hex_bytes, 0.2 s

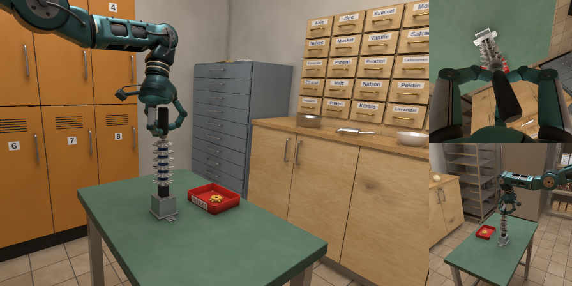R -136 141 715, 8 96 29, 21 -30 93, 24, tips 0 -22 135, 16 9 135, -16 9 135. Base. Camera 391, 1 23 97, 100 -4 0

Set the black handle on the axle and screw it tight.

7E97F3803801650D6FF148008117F47F48007F28127FA7F3800800800
